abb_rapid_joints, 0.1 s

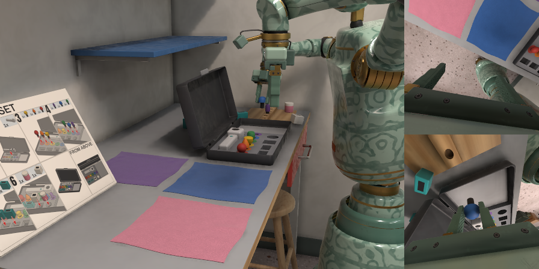R joints 119 95 -107 131 -103 82 -57, 389 -329 117, 16 37 -92, -93 38 -1, 31. L joints 18 129 4 121 156 -93 54, 383 376 267, 0 0 -100, 0 -100 0, 110. Torso joints 221. Base. Camera 438 1433 469, 11 -96 -27, -99 -11 -1
T_ROB_R: MoveAbsJ [119.1,94.6,-107.2,131.3,-103.2,82.1,-56.8], vmax, fine, tool0;
T_ROB_R: g_MoveTo 30.9;
T_ROB_L: MoveAbsJ [17.8,129.1,3.9,120.9,156.0,-92.9,54.3], vmax, fine, tool0;
T_ROB_L: g_MoveTo 110.0;
Set_torso [221.3];
Set_base [0.0,0.0,0.0];

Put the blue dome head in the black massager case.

T_ROB_R: MoveAbsJ [117.1,87.0,-106.9,134.3,-102.9,77.1,-49.0], vmax, fine, tool0;
T_ROB_R: g_MoveTo 29.0;
Set_base [0.0,-0.1,0.0];
